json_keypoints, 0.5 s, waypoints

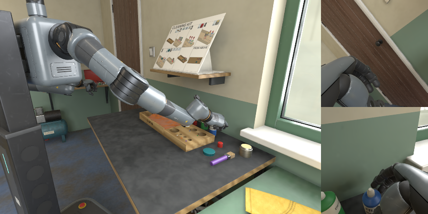R 543 -595 59, 59 31 -75, 47 -88 0, 58, tips 17 9 124, 27 84 125, 6 85 125, -13 40 67. L 432 262 164, 47 18 -86, -81 -30 -50, 25, tips 17 -26 123, 25 -67 124, 6 -67 124, -14 -67 121. Camera -308 -841 417, 79 54 -29, 56 -83 -1
{"right": {"points": [472.1, -632.6, 148.0, 524.6, -560.5, 58.7, 561.1, -629.9, 58.5], "thumb": [16.5, 9.5, 123.7], "index": [27.0, 84.3, 124.9], "middle": [5.6, 84.6, 124.7], "ring": [-13.1, 40.1, 66.7]}, "left": {"points": [375.5, 240.3, 267.2, 413.7, 254.9, 152.2, 450.2, 268.4, 174.9], "thumb": [16.9, -25.9, 123.4], "index": [25.4, -67.5, 124.4], "middle": [5.6, -67.4, 124.4], "ring": [-14.4, -67.4, 120.8]}}

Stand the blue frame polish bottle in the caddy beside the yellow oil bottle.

{"right": {"points": [472.0, -632.4, 148.0, 527.4, -565.8, 58.6, 558.1, -624.3, 58.5], "thumb": [16.6, 16.5, 123.7], "index": [26.8, 78.0, 124.9], "middle": [5.6, 77.3, 124.8], "ring": [-13.2, 40.1, 66.8]}, "left": {"points": [375.6, 240.0, 267.2, 413.9, 254.7, 152.3, 450.2, 268.2, 174.8], "thumb": [17.0, -25.6, 123.7], "index": [26.0, -68.0, 124.8], "middle": [5.6, -67.8, 124.3], "ring": [-14.3, -67.7, 120.9]}}
